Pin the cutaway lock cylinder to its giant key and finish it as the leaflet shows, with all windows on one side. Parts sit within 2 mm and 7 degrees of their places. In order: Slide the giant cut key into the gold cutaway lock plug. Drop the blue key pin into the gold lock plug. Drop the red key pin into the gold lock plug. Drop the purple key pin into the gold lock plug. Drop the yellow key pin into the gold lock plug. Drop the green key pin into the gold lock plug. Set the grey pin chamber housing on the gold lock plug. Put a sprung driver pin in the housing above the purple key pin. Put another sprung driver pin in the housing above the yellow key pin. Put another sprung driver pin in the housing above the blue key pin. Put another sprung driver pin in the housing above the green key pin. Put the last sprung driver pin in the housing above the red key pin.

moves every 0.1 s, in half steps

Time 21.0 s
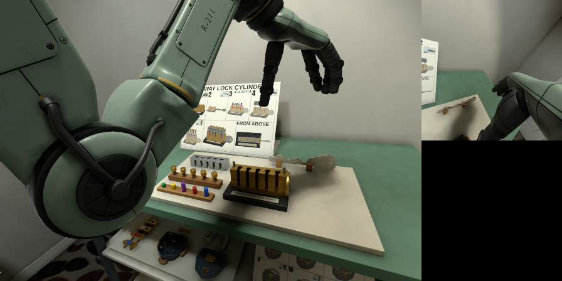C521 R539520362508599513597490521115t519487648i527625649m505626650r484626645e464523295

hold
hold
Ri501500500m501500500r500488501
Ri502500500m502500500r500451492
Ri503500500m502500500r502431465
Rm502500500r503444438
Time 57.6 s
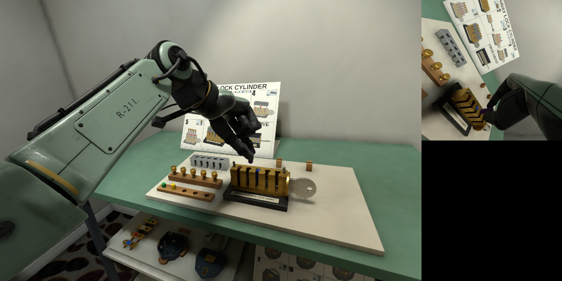C521 R513552359549586484541493591000t519542649i522567651m508554576r487552568e442525264

R588504491
R569512494
R541524498
R520530500
R506524499
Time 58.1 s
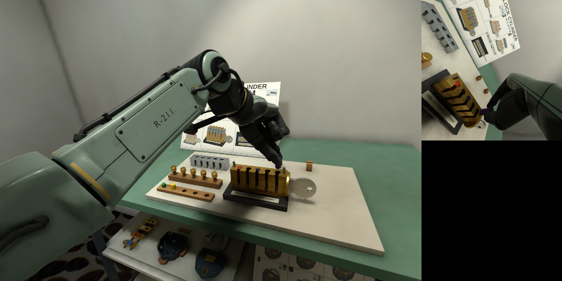C521 R530557358549586484541493591000t519542649i522567651m508554576r487552568e443526270

R500512500
hold
Rt502511497i501489496
hold
hold
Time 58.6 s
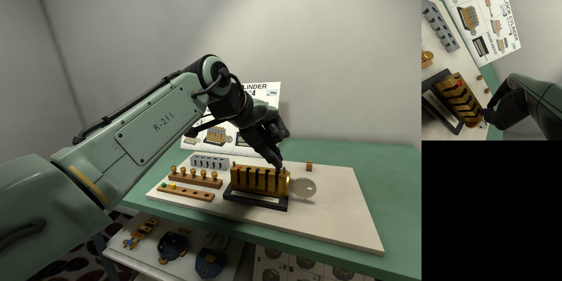C521 R530558358550585484541493591000t520541649i522567650m508554576r487552568e443526269

hold
R500502502
R500506502
R500508502
R500510500
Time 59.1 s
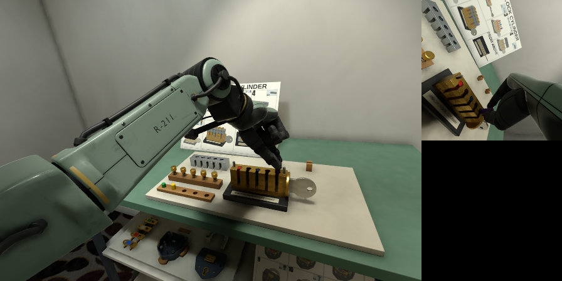C521 R529559358550585484541493591000t520541649i522567650m508554576r487552568e443526269

R500510500
R500508500
R500508500
R500510500
R500510500
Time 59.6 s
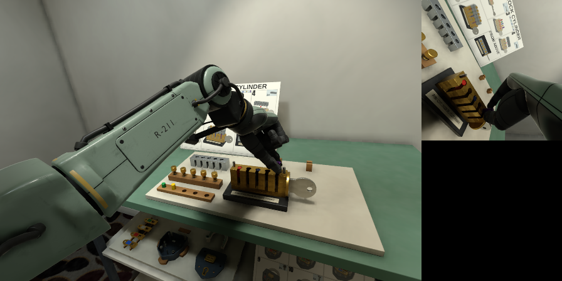C521 R530562358550585484541493591000t520541649i522567650m508554576r487552568e442526269

R500508498
hold
R500502500
hold
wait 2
R500500500t501506498i501494498
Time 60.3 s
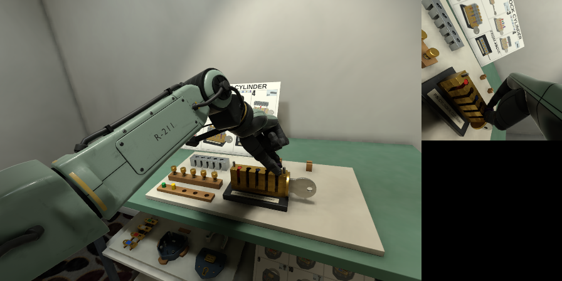C521 R530563358550585484541493591000t520541649i522567650m508554576r487552568e442526269

R500502500t500501500i500499500
Rt500499500i500501500
hold
Rt500499500i500501500
hold
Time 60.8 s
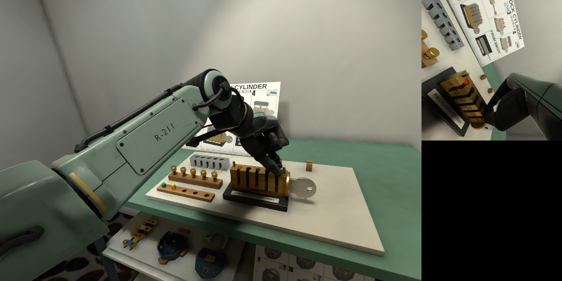C521 R530563358550585484541493591003t519539649i522569651m508554576r487552568e442526269

Rt500496500i499504500
R500498500t500493500i499509499m500499506r500498505
R500484500t500490500i498511499m500499505r500499506
R496470501t500492500i499510500m500499509r500499506
R477468501t500496500r500499506
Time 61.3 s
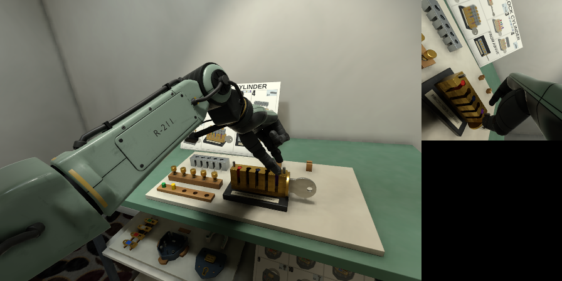C521 R529560358550585485541492591016t519531649i520579650m508553581r487550573e442526269

R456470503m500501505r500498505
R429482506m500500503r500499504
R409494508m500500503
R404500509r500500501
R406502509
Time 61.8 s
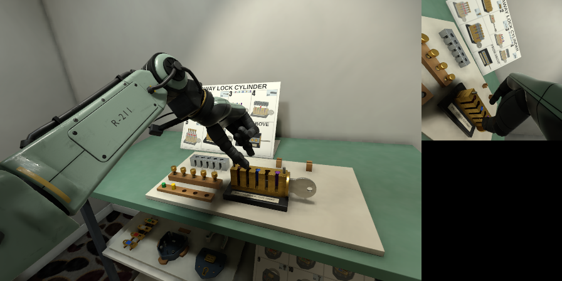C521 R509555360550585485541492591020t519528649i520583650m508552589r487549579e442525261

R408504510
R408506512
R409512518
R409522526
R412530533
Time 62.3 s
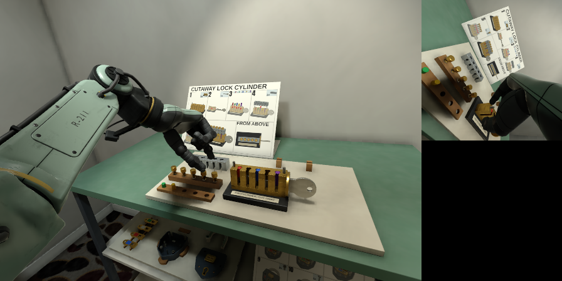C521 R483558364551585485541492591020t519528649i520583650m508552589r487549580e449525259

R413536537
R416540540
R421540537
R437542528
R461544519
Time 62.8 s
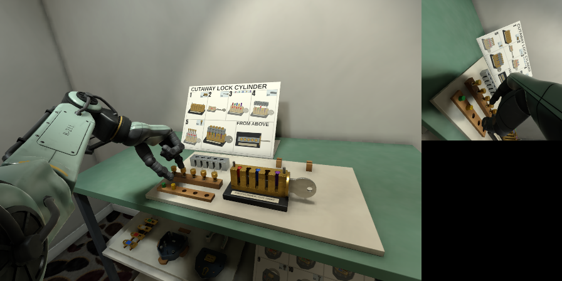C521 R462568374551585484541492591020t519528649i520583650m508552589r487549580e450526271

R482536509
R495522503
R500512500
R500504500500500502500
hold
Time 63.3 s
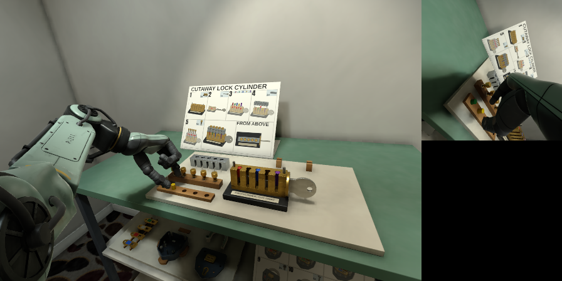C521 R459574375550585484541493591020t519528649i520583650m508552589r487549580e450526273

hold
R500500498
hold
hold
hold
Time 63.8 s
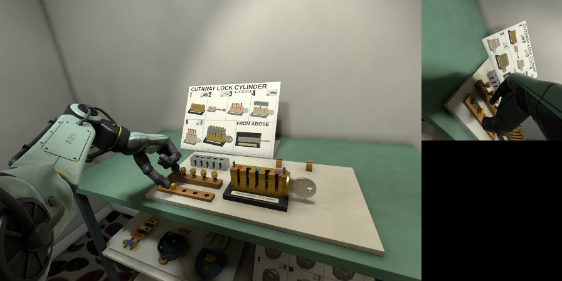C521 R459574375549585484541493591020t519528649i520583650m508552589r487549580e450526273

R500508500t500505500i500495500
R500516498t500506500i500494500
R498520498t500506500i500493500
R498522500t500505500i501493500
R500516500t500505500i501493500
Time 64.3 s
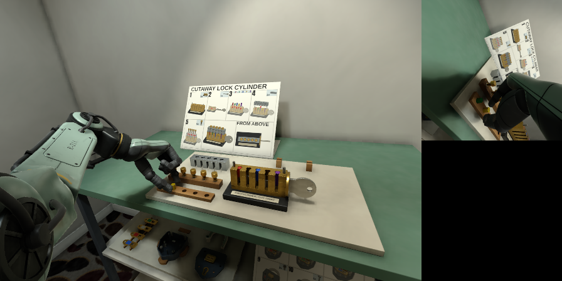C521 R459579374550585484541493591008t519536649i521574651m508552589r487549580e450526273

R500508500t500505500i501493500
Rt500505500i501493500
Rt500505500i501493500
Rt500501499i500497499
Rt501505498i501494497r500500499
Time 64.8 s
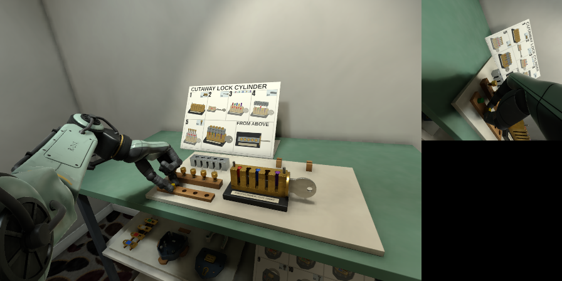C521 R459579374549585484541493591001t519540649i522568651m508552589r487549580e450526273

Rt501509497i502491496m500500497r500500497
Rt501511497i502489496m500500496r500500496
Rm500500496r500500496
Rm500500496r500500497
Rm500500496r500500497
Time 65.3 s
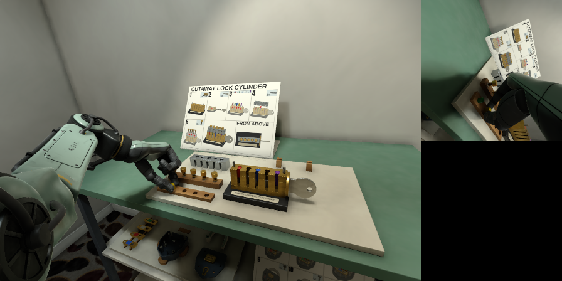C521 R459580374549585484541493591000t519542648i522567650m508553583r487549574e450526273

R500498500m500500496r500500497
R500488500m500500496r500501497
R500474498m500500496r500501497
R505456497
R513442495m500501497r500501497
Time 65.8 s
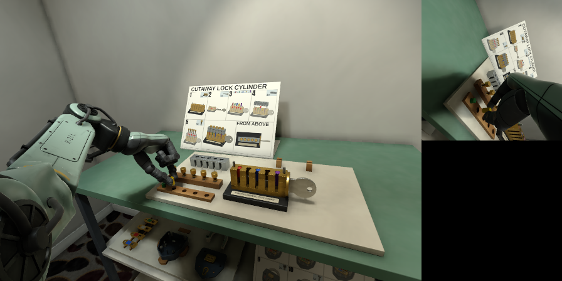C521 R460572374549586484541493591000t519541648i522567650m508553577r487550570e450526272

R538442483
R563448472
R579450463r500501499
R586452460
R589456463
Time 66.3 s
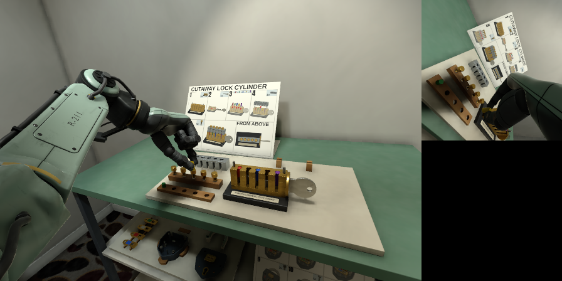C521 R479558365549586484541493591000t519541648i522567650m508554576r487551567e450525262

R590462468
R592474478
R592488488
R593496495
R595498497
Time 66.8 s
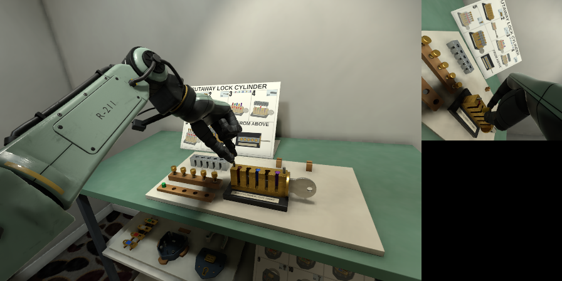C521 R505553360549586484541494591000t519541648i522567650m508554576r487551567e444525260

R595500497
R590502498
R570512498
R543528499
R520530500
